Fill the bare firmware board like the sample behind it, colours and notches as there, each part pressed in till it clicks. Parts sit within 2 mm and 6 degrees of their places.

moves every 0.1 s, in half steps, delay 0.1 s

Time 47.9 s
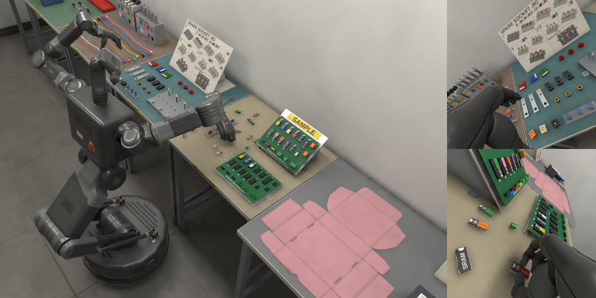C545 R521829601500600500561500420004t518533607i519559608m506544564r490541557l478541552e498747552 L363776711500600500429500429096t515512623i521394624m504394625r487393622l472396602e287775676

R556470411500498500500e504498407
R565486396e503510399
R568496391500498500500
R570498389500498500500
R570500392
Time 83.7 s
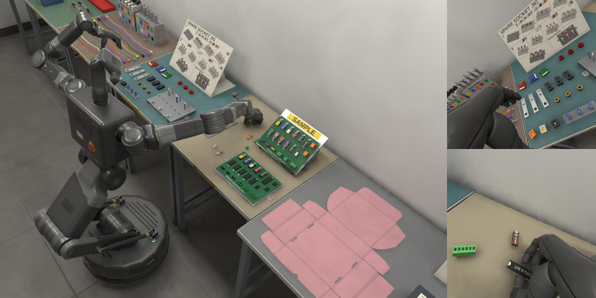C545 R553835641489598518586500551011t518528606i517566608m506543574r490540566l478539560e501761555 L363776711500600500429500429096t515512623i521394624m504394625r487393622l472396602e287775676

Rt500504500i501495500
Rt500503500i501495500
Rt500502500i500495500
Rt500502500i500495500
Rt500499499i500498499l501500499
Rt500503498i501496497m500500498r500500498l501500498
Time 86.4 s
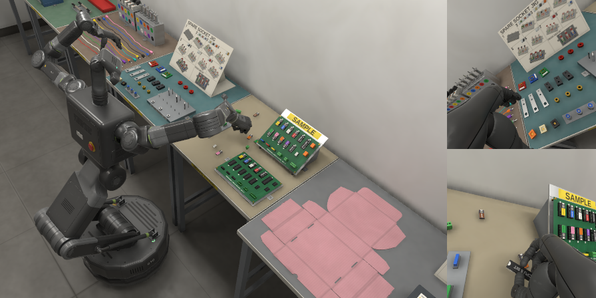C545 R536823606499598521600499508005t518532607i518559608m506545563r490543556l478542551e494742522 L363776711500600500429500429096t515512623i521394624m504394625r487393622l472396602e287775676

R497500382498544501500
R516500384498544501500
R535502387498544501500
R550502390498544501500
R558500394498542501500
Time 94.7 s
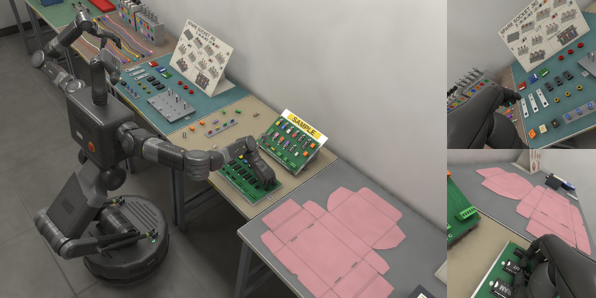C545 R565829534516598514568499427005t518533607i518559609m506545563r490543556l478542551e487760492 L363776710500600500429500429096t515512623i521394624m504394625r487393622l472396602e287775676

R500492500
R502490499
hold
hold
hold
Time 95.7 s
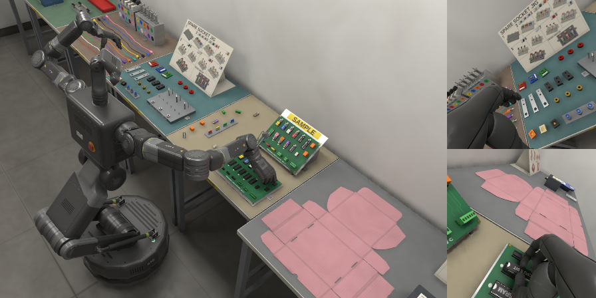C545 R565826535515598514569500427005t517533607i518559609m506545563r490543556l478542551e487759491 L363776710500600500429500429096t515512623i521394624m504394625r487393622l472396602e287775676

R457492574500466500500
R448498591500458500500
R446498595501456502500
R444498599501456502500
R446498598500456500500
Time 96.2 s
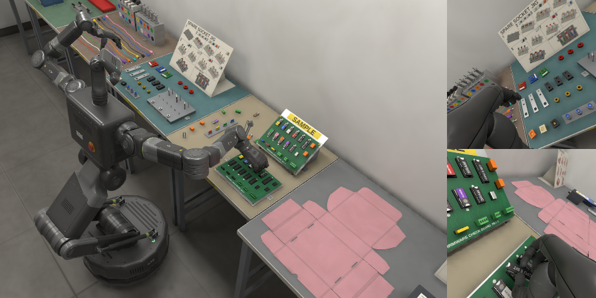C545 R554823553511598518587500450005t517533607i518559609m506545563r490543556l478542551e487757492 L363776710500600500429500429096t515512623i521394624m504394625r487393622l472396602e287775676

R444498599500454500500
R444498597501454502500
R444498597501456502500
R446500595501456502500
R447502597502456499500
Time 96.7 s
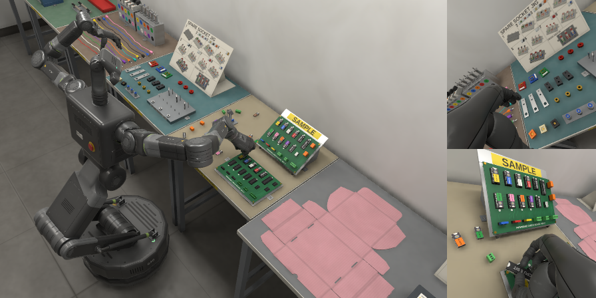C545 R539823578503598520599500488005t517533607i518559609m506545563r490543556l478542551e490750500 L363776710500600500429500429096t515512623i521394624m504394625r487393622l472396602e287775676

R449506590503458500500
R460524574501466502500
R472540551501476502500
R486546527500488500500
R495540509
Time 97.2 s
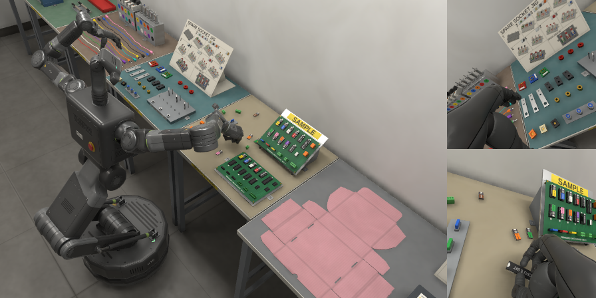C545 R527830599495598520598500521005t517533607i518559609m506545563r490543556l478542551e495746515 L363776711500600500429500429096t515512623i521394624m504394625r487393622l472396602e287775676

R500526500
R502514499503500500500
R502506499
hold
R500504497
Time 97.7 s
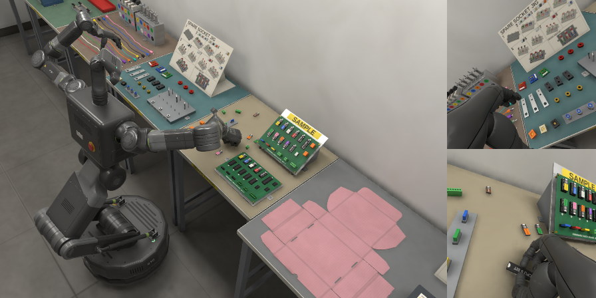C545 R526835600495598521598500522004t517533606i518558608m506545563r490543556l478542551e496748516 L363776710500600500429500429096t515512623i521394624m504394625r487393622l472396602e287775676

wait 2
R502502499
Rt500506497i501493496
Rt500502499i500498499
Rt500499500i500501500
Rt500498500
Rt500497500i500502500
Rt500497500i500503500
Rt500497501i499504501
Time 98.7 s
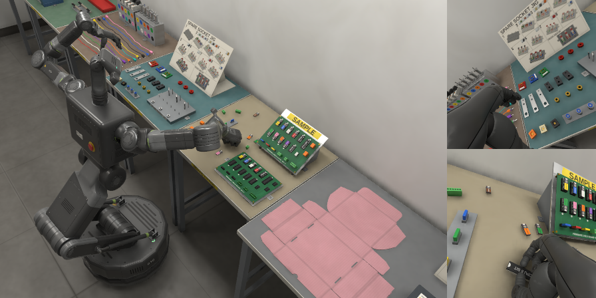C545 R526835600495598521598500522005t517532606i518559608m506545563r490543556l478542551e496748516 L363776710500600500429500429096t515512623i521394624m504394625r487393622l472396602e287775676

R499498498t500497501
R499496498t500496501i500502500
R501484494t500496501
R502470490t500501500i500502499m500499505r500498504l500499504
R502464477t500502500m500498507r500499504l500499503
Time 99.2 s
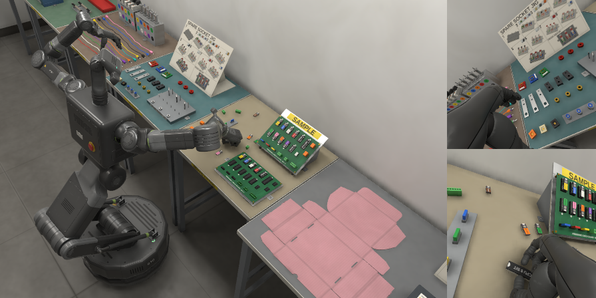C545 R526834600495598520598500522012t517527607i518563608m506545563r490543556l478542551e496748516 L363776711500600500429500429096t515512623i521394624m504394625r487393622l472396602e287775676

R502468470m500498507r500498507l501498506
R501482476m500500506l500500503
R501492489m500500505r500500504l500500503
Rr500500502l500500502
Rr500500502
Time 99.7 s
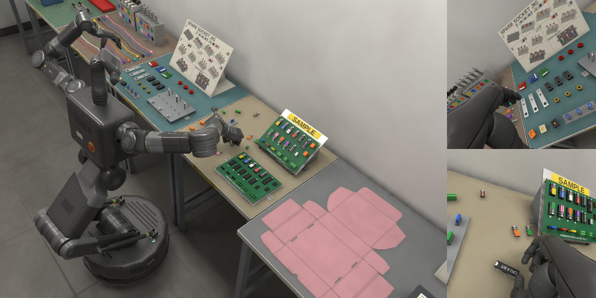C545 R527828595495598521598500522010t517529607i518564608m506544572r490541563l478540557e493747508 L363776710500600500429500429096t515512623i521394624m504394625r487393622l472396602e287775676

hold
R500498503493498498500r500500502l501500501
R498498507481496495500
R498498510472494494500t500499500i500501500
R498498510472496494500l500499501
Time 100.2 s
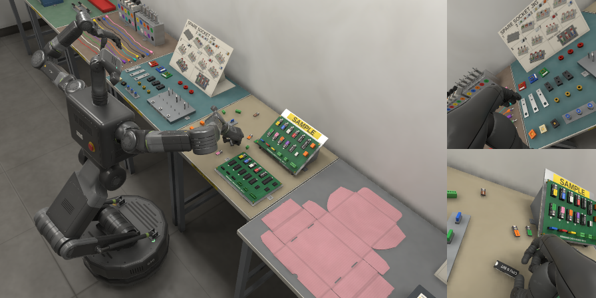C545 R527828595497599515597500523010t517529607i518565608m506543574r490541566l479540559e493745512 L363776710500600500429500429096t515512623i521394624m504394625r487393622l472396602e287775676

R498498507481498495500
R500498503489498496500
hold
R500498497500500500500
R500498497
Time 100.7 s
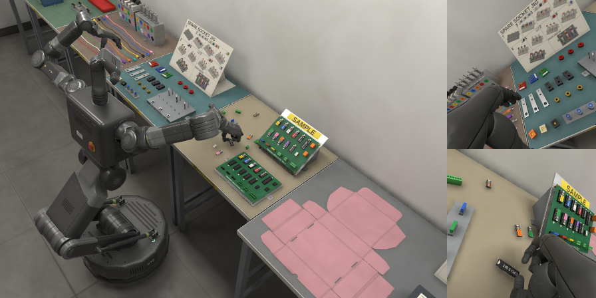C545 R527828596500600500597500526011t517528606i518566608m506543574r490541566l479539560e493739522 L363776711500600500429500429096t515512623i521394624m504394625r487393622l472396602e287775676

R500500500
R500512510
R500524518
R501532517
R500530510
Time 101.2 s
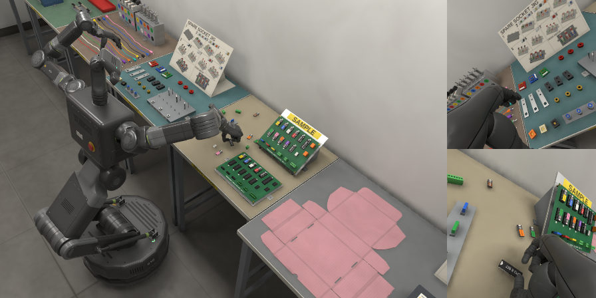C545 R526830598500600500597500525011t517528606i518566608m506543574r490541566l479539560e494740525 L363776710500600500429500429096t515512623i521394624m504394625r487393622l472396602e287775676

R500520503
R500512500
hold
hold
hold
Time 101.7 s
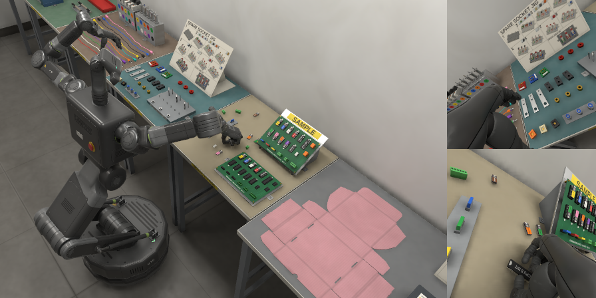C545 R527835599500600500597500525011t517528606i518566608m506543574r490541566l479539560e496742528 L363776710500600500429500429096t515512623i521394624m504394625r487393622l472396602e287775676

Rt500505500i500495500
hold
Ri500495500
Ri500495500
Rt500501500i500495500
Rt500498499i500499499
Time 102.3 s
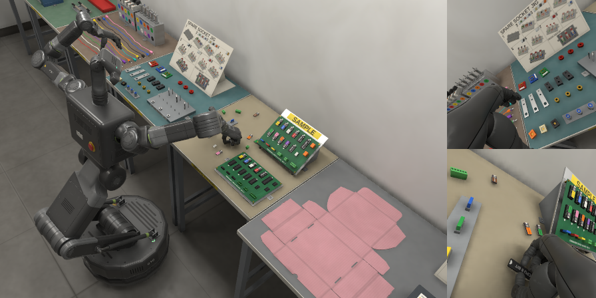C545 R527835599500600500597500525004t517533607i518560608m506543574r490541566l479539560e496742528 L363776711500600500429500429096t515512623i521394624m504394625r487393622l472396602e287775676

R499500498t501502497i501496497m500500499r500500498l500501498
Rt501506496i501494496m500500497r500500497l501500497
Rt501508497i501493497
Rt500508496i501491496m500500497r500500497l501501497
Rt500508496i502491496m500500497r500500497l501500497
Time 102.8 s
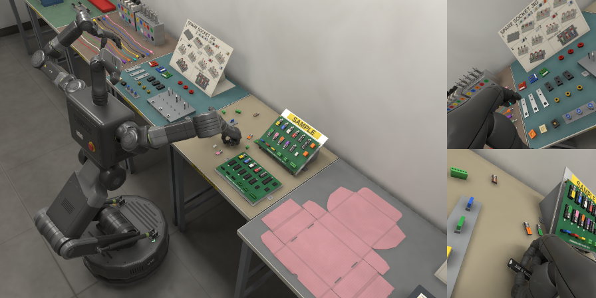C545 R526835599500600500597500525004t518533606i518559608m506543571r490540564l479539557e496742528 L363776711500600500429500429096t515512623i521394624m504394625r487393622l472396602e287775676

Rm500500497
Rm500500497r500500497l500500498
hold
R500492500i501491495m500500497r500500497l500500498
R502484499
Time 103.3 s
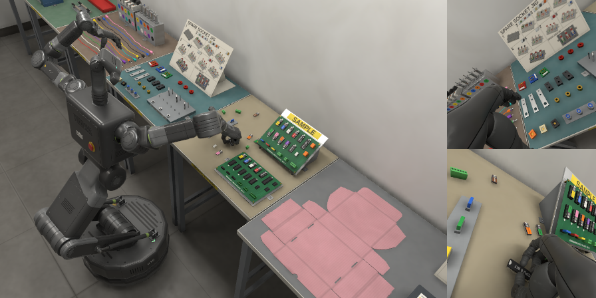C545 R526835599500600500597500525004t518533606i519559608m507543567r490540560l479540554e496742528 L363776710500600500429500429096t515512623i521394624m504394625r487393622l472396602e287775676

R503466495500502500500m500500497r500501498l500501498e487478490
R507452487500506500500
R521448462500518500500
R537456434500532500500m500501499r499501499l500501499
R549476414500542500500
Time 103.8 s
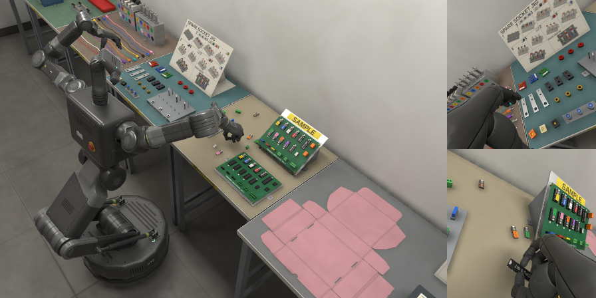C545 R529825595500600500599500517004t518533607i518559608m507543564r491541557l479541551e493738524 L363776711500600500429500429096t515512623i521394624m504394625r487393622l472396602e287775676

R554492405500546500500
R557500402500548500500m500501499r500501499l500501500
R558498404500548500500
R555498406498548501500
R554500405498548501500
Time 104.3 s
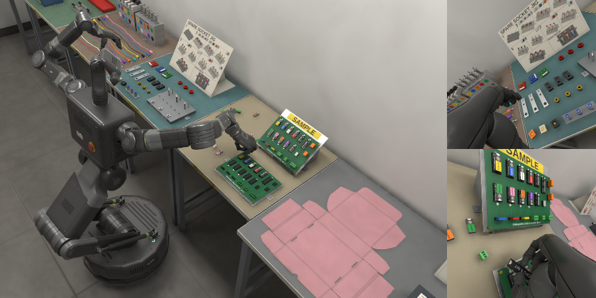C545 R544823571500600501597500476005t518533607i518559608m507545563r490542556l478542551e490740512 L363776710500600500429500429096t515512623i521394624m504394625r487393622l472396602e287775676

R554500405499548498500
R556500403499548498500
R557498405499546498500
R553500410500544500500
R547502421500540500500
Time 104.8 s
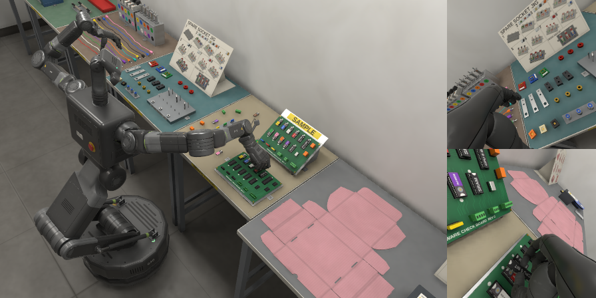C545 R559824545500600501577500436005t518533607i518559608m507545562r490542556l478542551e491746506 L363776710500600500429500429096t515512623i521394624m504394625r487393622l472396602e287775676

R538508433498534501500
R526514456497522500500
R514520476499512498500
R505514491499506498500
hold
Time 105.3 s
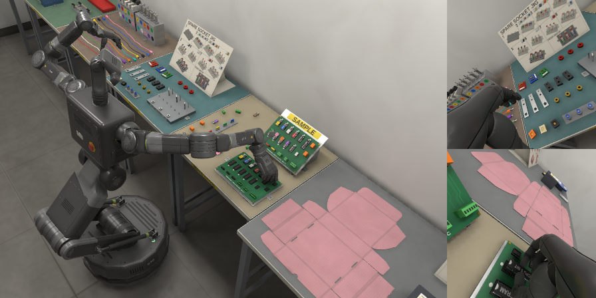C545 R565827534500600500564500423005t518533607i518559608m507545562r490542556l478542551e492748507 L363776710500600500429500429096t515512623i521394624m504394625r487393622l472396602e287775676

R498498501
hold
hold
hold
R500502500500496500500
R498506501500492500500e497498497
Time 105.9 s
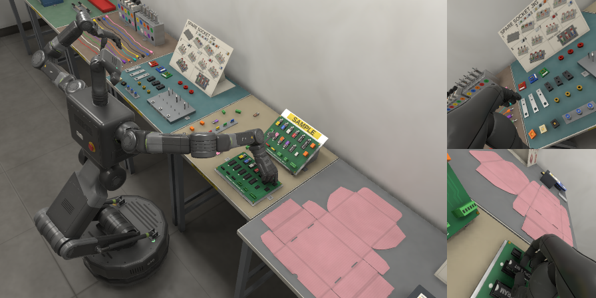C545 R565827534500600500564500423005t518533607i518559608m507545562r490542556l478542551e493749507 L363776710500600500429500429096t515512623i521394624m504394625r487393622l472396602e287775676

R498508501
R498506501
R500506500
R500506500
hold
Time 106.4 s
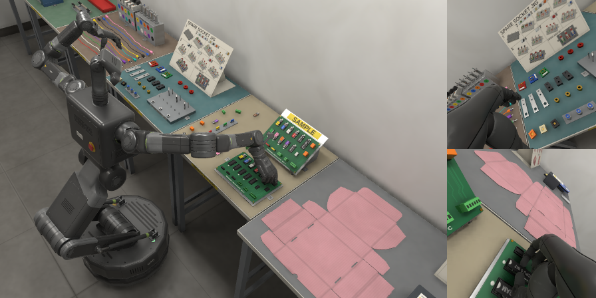C545 R565830534500600500566500425005t518533607i518559608m507545562r490542556l478542551e493749507 L363776710500600500429500429096t515512623i521394624m504394625r487393622l472396602e287775676

hold
hold
Rt500504498i501495498
Rt501500500i500499500
Rt500499500i500501500
Rt500498500i500502500
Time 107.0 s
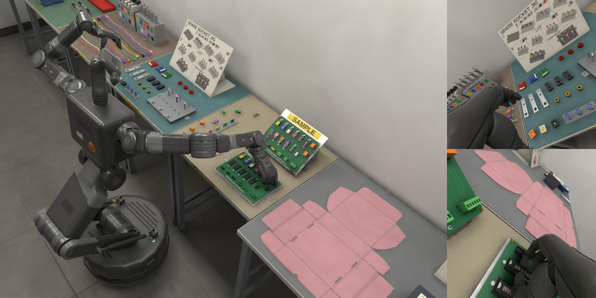C545 R565830534500600500566500425005t518533607i518559608m507545562r490542556l478542551e493749507 L363776710500600500429500429096t515512623i521394624m504394625r487393622l472396602e287775676

Rt500497501i500503500
Rt500498500i500504500m500500501r500500501l500500501
Rm500499505r500500503l501498503
Rr500500503
R498494501t499500500m500499504
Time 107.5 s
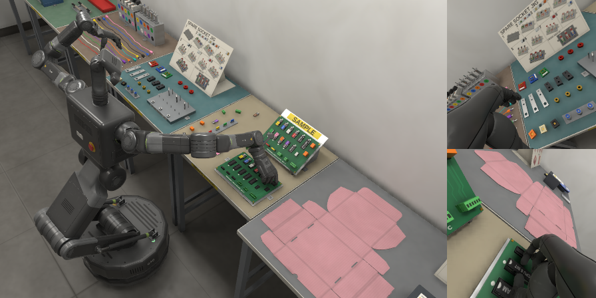C545 R565830534500600500566500425009t518530607i518563608m507545564r490542557l478542552e493749507 L363776710500600500429500429096t515512623i521394624m504394625r487393622l472396602e287775676

R498488501r500499502l500500502
R498486501t499505500i500494500m500499507r500498507l500499506
R497490500
R497496500i500494500
R496498501i501494500
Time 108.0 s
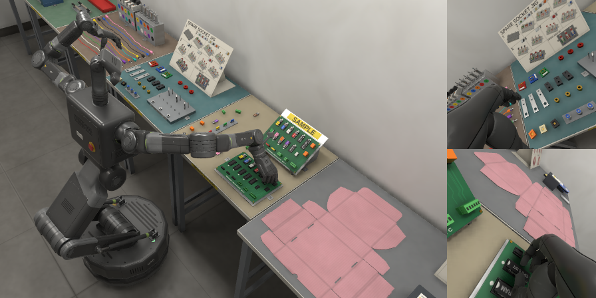C545 R565828534500600500566500425002t517534607i518559608m507543573r490540565l479539559e492748507 L363776710500600500429500429096t515512623i521394624m504394625r487393622l472396602e287775676

R496500501t500501500i501494500
R496502501t500501500i501494499
R497508500t500503500
R497518500t500503500
R500526500t500504500
